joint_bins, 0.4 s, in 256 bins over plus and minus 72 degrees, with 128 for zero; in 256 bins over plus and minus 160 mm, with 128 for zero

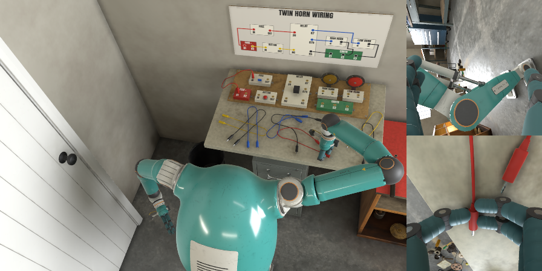R joints 142 102 -116 127 -78 77 -113, 399 -328 861, -3 0 -100, 95 -32 -3, 5, tips 0 -13 129, 12 9 130, -12 10 131. L joints 46 56 -112 53 -20 70 -1, 23 370 455, -68 -63 -38, 24 29 -93, 126, tips 0 75 145, 12 -74 147, -12 -74 147. Torso joints 362. Base. Camera -509 -291 2340, 50 29 -82, 29 -94 -16

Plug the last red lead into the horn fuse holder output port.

126 127 128 128 127 127 128 6 128 128 128 128 128 128 128 128 128 128 128 128 128 128 128 128 255 128 128 128 128 128 128 128 128 128 128 128 128 128
